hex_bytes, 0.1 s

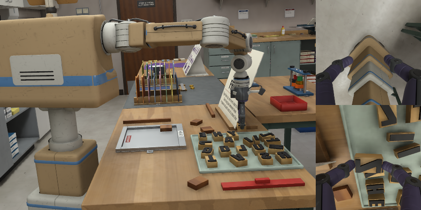R 301 403 1232, 1 100 0, -16 0 -99, 45, tips 0 -31 145, 0 31 146. L -601 350 1569, -1 100 0, 85 0 53, 56, tips 0 37 146, 0 -36 147. Base. Camera 467, -1 25 97, 100 6 0

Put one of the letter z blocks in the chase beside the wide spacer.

6987ED7F080380A996C108008008008008008008008008008008008008E5800800800800800800800800800
